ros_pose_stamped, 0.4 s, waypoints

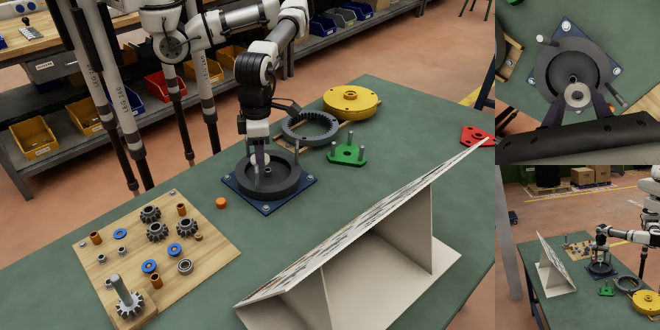R 627 -22 85, 0 0 -100, 77 -63 0, 45. Base. Camera 1132 -438 591, -62 46 -63, 64 76 -8
pose: {position: {x: 0.6267, y: -0.0221, z: 0.0850}, orientation: {x: -0.904, y: -0.428, z: -0.003, w: 0.000}}
gripper: {position: 0.0453}
base: {forward: 0.0000, left: 0.0000, turn_left: 0.000}

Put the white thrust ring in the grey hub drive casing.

pose: {position: {x: 0.6332, y: -0.0060, z: 0.0646}, orientation: {x: -0.893, y: -0.451, z: -0.001, w: 0.002}}
gripper: {position: 0.0337}
base: {forward: -0.0001, left: 0.0001, turn_left: 0.000}
